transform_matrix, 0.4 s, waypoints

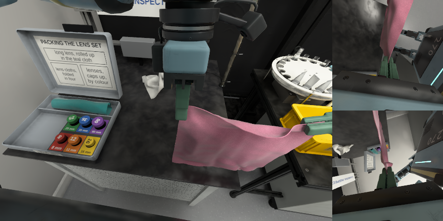R 359 -207 279, -2 92 -40, -100 -1 1, 2. L 366 5 271, -23 -4 -97, -97 0 23, 2. Base. Head 8 50. Camera 204 11 464, 64 9 -77, 14 -99 0
right matrix: -0.009 -1.000 -0.016 0.359 -0.403 -0.011 0.915 -0.207 -0.915 0.015 -0.403 0.279; gripper: 0.002
left matrix: 0.009 -0.973 -0.232 0.366 -0.999 0.000 -0.040 0.005 0.039 0.233 -0.972 0.271; gripper: 0.002
base: 0.000 0.000 0.000
head: 0.140 0.872

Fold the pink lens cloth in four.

right matrix: -0.104 -0.995 -0.010 0.377 -0.400 0.033 0.916 -0.204 -0.911 0.099 -0.401 0.250; gripper: 0.000
left matrix: 0.008 -0.974 -0.227 0.383 -1.000 -0.003 -0.023 0.011 0.022 0.227 -0.974 0.242; gripper: 0.000
